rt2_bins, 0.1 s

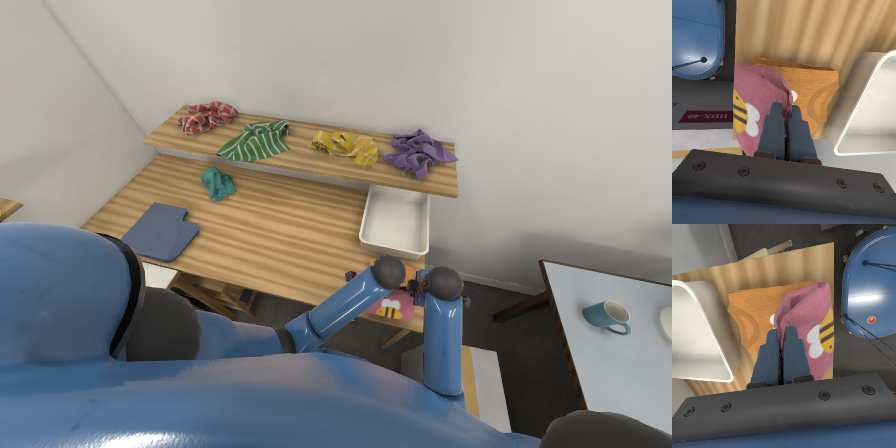R 387 -169 983, 23 1 -97, -97 -2 -23, 8. L 386 -48 983, 24 1 -97, 97 2 24, 8. Base. Camera 99 17 1691, 56 14 -82, 24 -97 0

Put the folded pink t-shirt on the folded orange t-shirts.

0 134 128 127 129 129 128 237 134 128 126 129 132 128 238 128 128 128
